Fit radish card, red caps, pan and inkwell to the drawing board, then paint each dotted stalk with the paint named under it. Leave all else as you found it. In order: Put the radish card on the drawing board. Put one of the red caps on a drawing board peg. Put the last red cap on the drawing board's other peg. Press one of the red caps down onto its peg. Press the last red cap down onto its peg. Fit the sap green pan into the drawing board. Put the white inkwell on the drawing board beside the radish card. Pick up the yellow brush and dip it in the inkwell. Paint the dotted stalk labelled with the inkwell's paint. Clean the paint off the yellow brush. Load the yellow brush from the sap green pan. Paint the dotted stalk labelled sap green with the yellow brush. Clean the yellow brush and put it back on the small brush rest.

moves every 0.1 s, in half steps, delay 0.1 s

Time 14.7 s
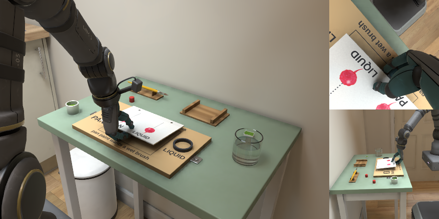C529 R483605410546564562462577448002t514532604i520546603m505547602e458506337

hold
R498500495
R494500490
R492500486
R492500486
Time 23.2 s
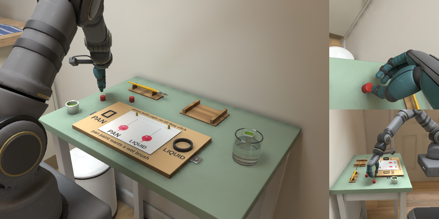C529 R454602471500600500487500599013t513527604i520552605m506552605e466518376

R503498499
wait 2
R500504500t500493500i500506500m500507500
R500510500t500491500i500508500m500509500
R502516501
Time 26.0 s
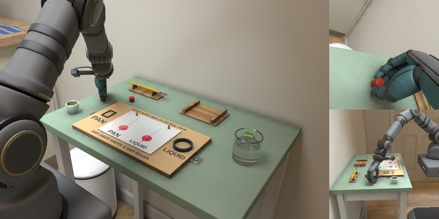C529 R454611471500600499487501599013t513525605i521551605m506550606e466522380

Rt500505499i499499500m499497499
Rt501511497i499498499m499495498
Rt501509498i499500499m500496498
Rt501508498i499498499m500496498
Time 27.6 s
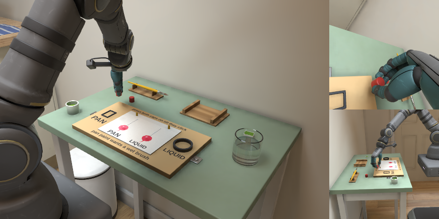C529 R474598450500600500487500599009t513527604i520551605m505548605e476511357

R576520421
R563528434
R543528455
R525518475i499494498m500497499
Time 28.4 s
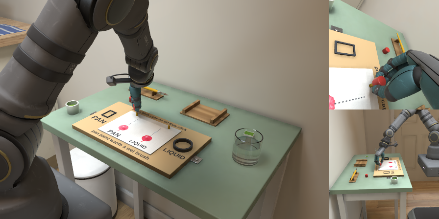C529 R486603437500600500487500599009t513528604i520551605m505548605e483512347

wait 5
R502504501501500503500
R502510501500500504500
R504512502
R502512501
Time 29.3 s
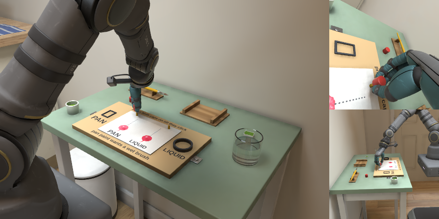C529 R486604437499600500487500599009t513528604i520551605m505548605e485513347

R502512501
R500514500
R500516500
R500514500
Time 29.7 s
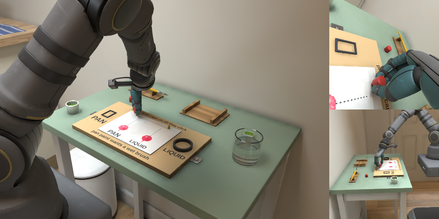C529 R486606437498600500487500599009t513528604i520551605m505548605e486514348

R500510500
hold
Rt500506498i499495499m501499500
hold
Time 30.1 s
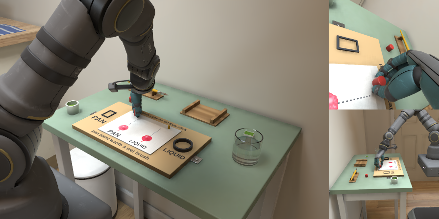C529 R486608437498600500487500599009t513528604i520551605m505548605e486515349

hold
Rt500503499i499498499m500499499
Rt500501500i500500499m499499500
Rt500499500i500501500m499501500
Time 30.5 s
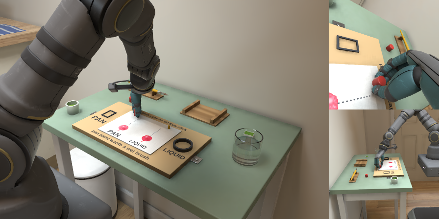C529 R486608437498600500487500599010t513527604i520552605m505549605e486515349

Rt500499500i500502500m500502500
Rt500498500i500502500m500503500
Rt500497500i500503500m500503500
Rt500497500i500504500m500504500
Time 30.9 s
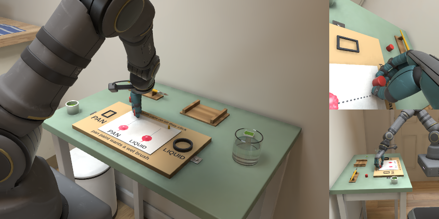C529 R486608437498600500487500599014t512525604i520554605m505551605e486515349

Ri500502500m500505500
hold
hold
R502494501t500499500
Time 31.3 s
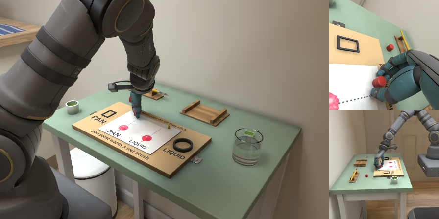C529 R486608437498600500487500599021t512523604i520556605m505556605e486515349

R502484501
R500472504500504500500m501501500
R497460514500508500500
R493458533500518500500
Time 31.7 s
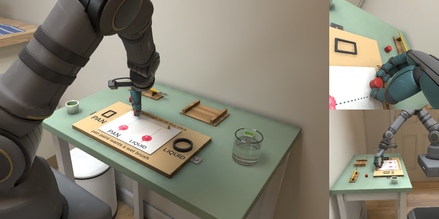C529 R486604438498600500488500599022t512522604i520556605m505557605e484513348

R487460557500530500500
R481466581500542500500
R476474598500550500500
R475486607501554498500
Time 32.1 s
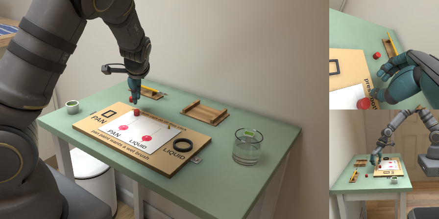C529 R483599449498600499508501600022t512522604i520556605m506557605e473510358

R476500606502554496500
R478512593502550496500
R483522577502544496500
R488524555502534496500
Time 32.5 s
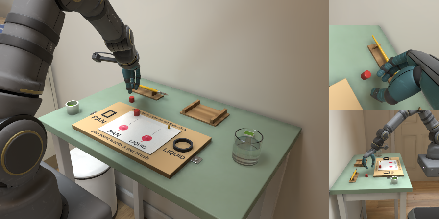C529 R479600465498600500536501593022t512522604i520556605m506557605e459513373

R493518533
hold
hold
R503500499
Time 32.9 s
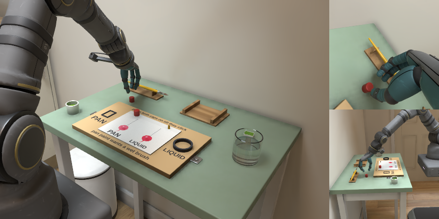C529 R478602469500600500544500590022t512522604i520556605m506557605e455516378

hold
Rt500497500i500503500m500503500
R501506498t500496500i500504500m500504500
R501514498
R503524499498500499500
R503528499
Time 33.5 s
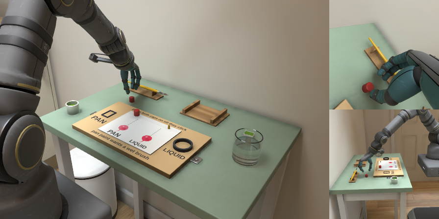C529 R478603469500600500544500590029t512519604i520560605m506561605e454516379

R503532499
R503530499
R503530499
R500524500
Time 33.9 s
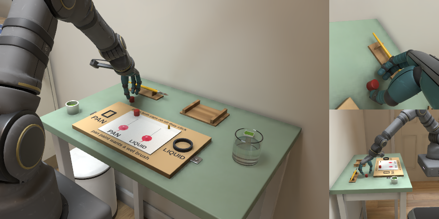C529 R479609469500600500544500590029t512518604i520560605m506561605e454518381

R500516500
hold
hold
hold
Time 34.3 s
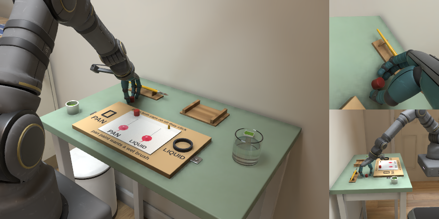C529 R479611469500600500544500590029t512518604i520560605m506561605e454519382

hold
Rt501505500i500496500m500495500
R503498499
Ri500496500m500495500
Rt500504500i500496500m500494500
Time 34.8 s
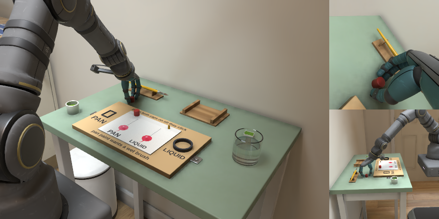C529 R479611469500600500544500590021t513523604i520557605m506556605e454519382

Rt500503500i500496500m500495500
Rt500503500i500496500m500494500
Rt500503500i500496500m500494499
Rt500503500i500495500m500494499
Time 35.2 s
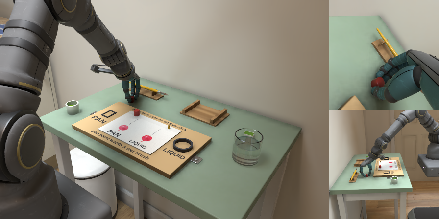C529 R479611469500600500544500590014t513525604i520552605m506551606e454519382

Rt500499500m500500499
hold
Rt500506499i499499500m499497499
Rt501511497i499498499m499495499
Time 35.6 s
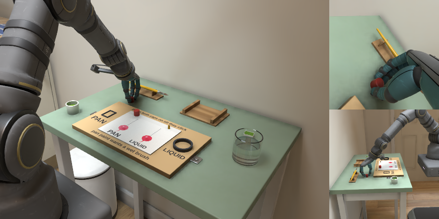C529 R479611469500600500544500590013t513524605i521550606m506550605e454519382

Rt501509498
Rt501506499m500497499
R501494498t501507498m500496498
R502484496500502500500t500508498i499496499
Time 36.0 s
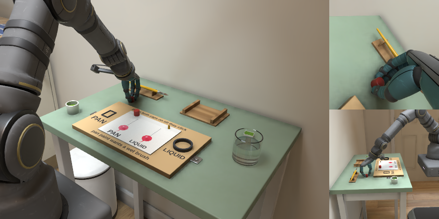C529 R479611469500600500544500590011t513526604i520551605m505549605e454519382

R506466489500506500500
R513448480500512500500
R526438462500522500500
R537440441500530500500
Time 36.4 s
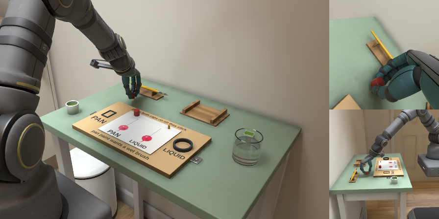C529 R480604466500600500549500587011t513526604i520551605m505549605e453516378

R549452420500538500500
R557468404500542500500
R565482394500546500500t501510497i499495498m500495498
R569492387500548500500t501511497
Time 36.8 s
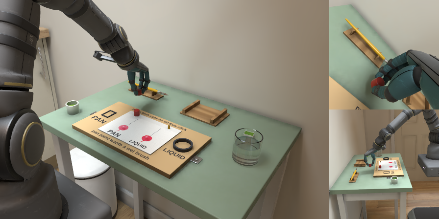C529 R490598450500600500569500572010t513526604i520550605m505549605e449509370

R570496385499548502500i499494498m500494498
R570498385499548502500
R569504387500546500500m499494497
R566512392500546500500i499495498e502488471
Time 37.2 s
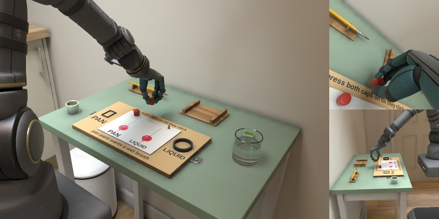C529 R500598434500600500584500554010t513526604i520550605m506548605e447505363

R559522405498542499500t501509497i499496498m499495497
R549528424498536499500t501511497
R533528448498526499500t500508498i499497499m500497499
R518518471
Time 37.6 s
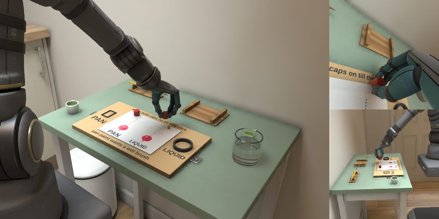C529 R509602420500600500594500534010t513526604i520551605m505548605e447505362

hold
R502502496500502500500
hold
hold
R504502500
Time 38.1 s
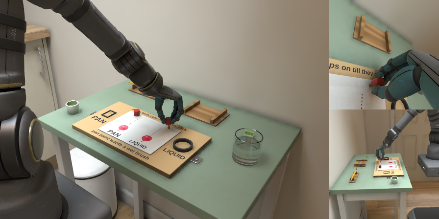C529 R509603419500600500595500532010t512527604i520551605m505549605e447505362

R504504500499500502500
R504506500
R504508502
R502510501
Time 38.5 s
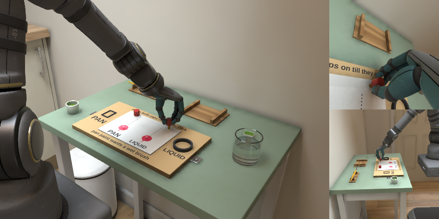C529 R510604419499600500595501532010t512527604i520551605m505549605e447505363

R502514501
R500514500
R500514500
R500510500
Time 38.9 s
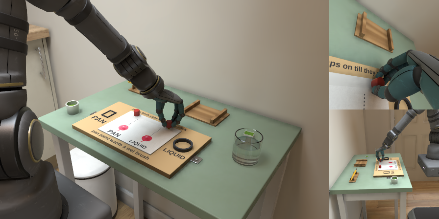C529 R509606419499600500595501532010t512527604i520551605m505549605e447506365

hold
Rt500507498m500495498
hold
hold
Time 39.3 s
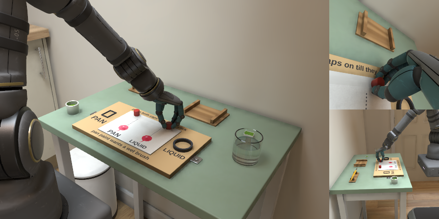C529 R509607419499600500595501532010t512526604i520551605m505548605e447507366

Rt500504499i500498500m500498499
Rt500501500i500501500m500501500
Rt500499500
Rt500498500i500502500m500502500
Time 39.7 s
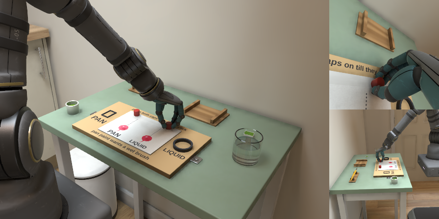C529 R509607419499600500595501532012t512526605i520552605m505550605e447506366

Rt500498500i500502500m500502500
Rt500497500i500503500m500503500
Ri500503500m500504500
Rm500505500
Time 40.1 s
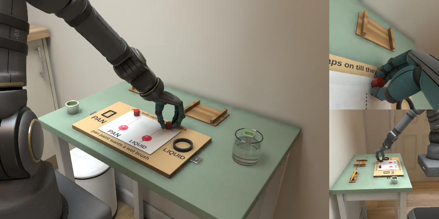C529 R509607419499600500595501532018t512523605i520555605m505553605e447507366

hold
Ri500501500
R503494499
R502484501
R502472501501500498500
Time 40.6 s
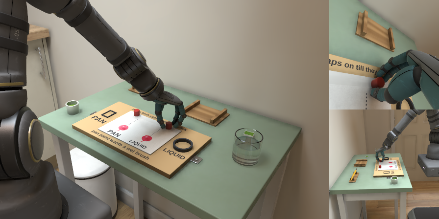C529 R509606419499600500595501532021t512522605i520556605m505556605e447506365

R502466501
R502470501
R502480501
hold
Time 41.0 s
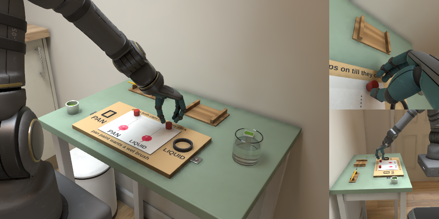C529 R510602419500600500595500532021t512522605i520556605m505556605e447504361

hold
hold
Rt500503500i500497500m500497500
Rt500506500i500495500m500495500
hold
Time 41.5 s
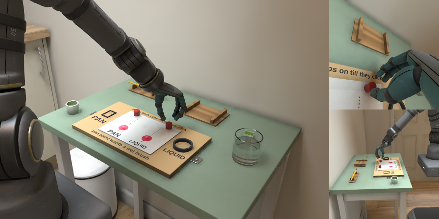C529 R510601419500600500595500532019t512523605i520555605m505555605e447504361

Rt500505500i500495500m500495500
Rt500505500i500495500m500495500
Rt500505500i500495500m500495500
Rt500505500i500495500m500495500
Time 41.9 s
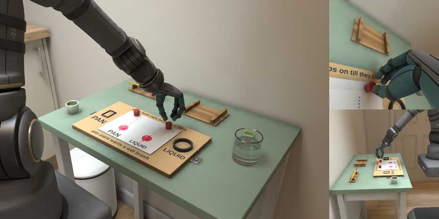C529 R510601419500600500595500532007t512529605i520549605m505549606e447504361

Rt500505500i500495500m500495500
Rt500505500i500495500m500495500
R502508501t501503499i499498499m500498499
R502518501t501508497i499496498m500496498
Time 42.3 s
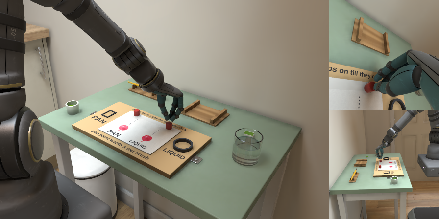C529 R510601419500600500595500532000t512535605i520544606m505544606e447504361

R500524500t501512496i498494498m500494497
R500526500t501509497i499495499m500495498
R501526498t500503499i500497499m500498499
R503530499t501505498i499496499m500497499
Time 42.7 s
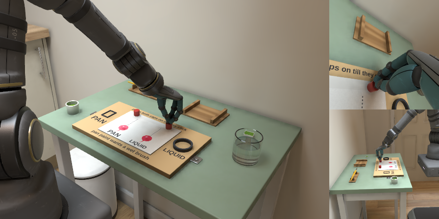C529 R509603420500600500595499532000t513537604i520543606m505542604e447505364

R503530499
R503532499t501507498i498496498
R503528499t501508498i498495498m499497499
R503524499
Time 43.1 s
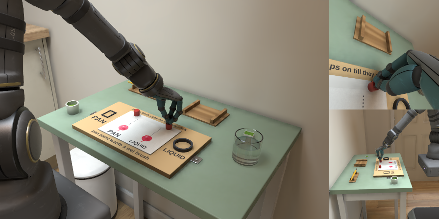C529 R509604420500600501595499532000t513538604i520543606m506542604e447506364

R503512499t500505498i499496498m500498499
R503496499
R503480499
R503468499
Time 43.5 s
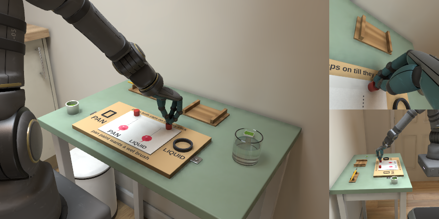C529 R509603420500600500595500532000t513537604i520543605m506542605e447505363

R503468499t501506498i499496499m499497499
R503480499t501507498m499496499
Rt501508497i499495498m499496498
Rt501509497i498494498m500495498
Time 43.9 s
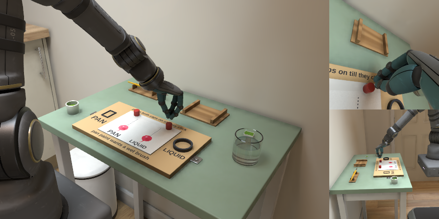C529 R510599419500600500595500532000t513538604i520543606m505542605e447504360

Rt501510496m500495497
Rt501510496i498494498
R488500509t500503499i499497499m500498499
R464500528t500502500i500498499m500499500
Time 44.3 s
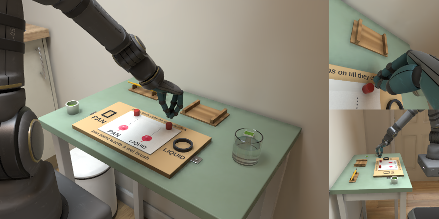C529 R509599420500600500595500532000t513537604i520543606m506542605e447504360

R436500549t500502499m499500500
R414502565t500502499
R405502573
R402504574t501503498m500498499
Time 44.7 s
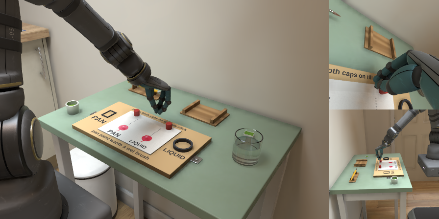C529 R497599429500600500595500532000t513537604i521543605m505542605e443505363

R418510562t501503499
R442520543499500502500
R469528524
R487530511
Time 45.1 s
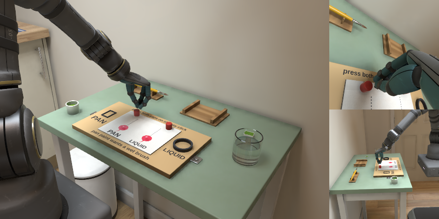C529 R486602437500600499595500532000t513537604i521543605m505542605e439508368

R495528504
R500526500
R501528498t500506498i499496499m500498500
R503530499
